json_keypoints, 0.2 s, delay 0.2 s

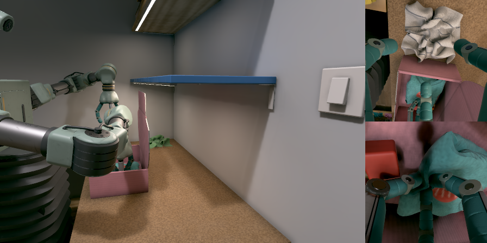R 428 31 37, 0 31 -95, -4 95 31, 10, tips 0 -15 146, 11 6 145, -10 6 145. L 370 350 190, 0 0 -100, 71 70 0, 81, tips 0 48 147, 42 -25 147, -41 -24 146. Base. Camera 463 -840 385, 23 96 -17, 97 -23 1
{"right": {"points": [427.8, -6.6, 151.0, 428.1, 16.8, 32.4, 426.9, 45.0, 41.6], "thumb": [0.0, -14.6, 145.7], "index": [10.6, 6.0, 145.1], "middle": [-10.1, 6.0, 144.8]}, "left": {"points": [369.9, 350.5, 309.7, 405.8, 385.7, 189.7, 334.3, 315.1, 189.7], "thumb": [0.0, 48.0, 146.7], "index": [42.2, -24.5, 146.6], "middle": [-41.4, -24.1, 146.4]}, "base": [0.0, 0.0, 0.000]}

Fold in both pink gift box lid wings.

{"right": {"points": [427.6, -1.4, 155.3, 428.1, 6.4, 32.7, 426.0, 56.7, 47.1], "thumb": [0.0, -24.3, 146.6], "index": [20.9, 12.3, 146.5], "middle": [-20.9, 12.4, 146.2]}, "left": {"points": [369.8, 350.6, 309.7, 406.0, 386.0, 189.7, 334.0, 315.0, 189.7], "thumb": [0.0, 47.7, 146.8], "index": [42.0, -24.3, 146.6], "middle": [-41.9, -23.6, 146.1]}}
